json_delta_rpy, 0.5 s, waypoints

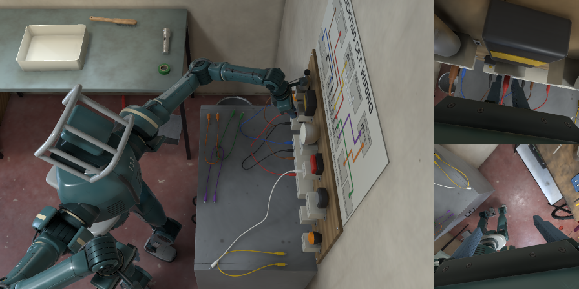R 322 -252 1340, 0 0 -100, 0 -100 0, 110. L 476 581 1150, 39 20 -90, 45 -89 0, 22. Base. Camera 671 -365 2421, -26 46 -85, 88 47 -1

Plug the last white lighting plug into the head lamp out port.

{"right": {"position": {"x": -0.1, "y": 0.3, "z": 0.0}, "rotation": {"roll": 0.0, "pitch": 0.1, "yaw": 0.0}}, "left": {"position": {"x": -38.8, "y": -50.9, "z": 31.6}, "rotation": {"roll": 0.2, "pitch": -0.5, "yaw": -7.6}}}
